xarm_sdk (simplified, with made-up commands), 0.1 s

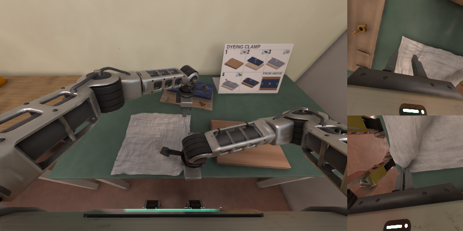R 230 -56 31, 0 0 -100, 100 0 0, 2. L 501 -57 58, -1 0 -100, -100 3 1, 37. Base. Head 0 52. Camera 115 0 519, 61 0 -79, 0 -100 0
right.set_servo_cartesian([230.0, -55.7, 30.8, -180.0, -0.2, 90.2])
right.set_gripper_position(16)
left.set_servo_cartesian([501.4, -56.8, 58.4, 179.7, -0.3, -91.8])
left.set_gripper_position(286)
base.move(0.0, 0.0, 0.0)
head.move(-0.1, 52.0)

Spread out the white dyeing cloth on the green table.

right.set_servo_cartesian([230.0, -64.7, 24.8, -180.0, -0.2, 88.2])
right.set_gripper_position(23)
left.set_servo_cartesian([489.9, -31.8, 65.4, 179.8, -0.2, -91.9])
base.move(-0.2, 0.0, 0.0)
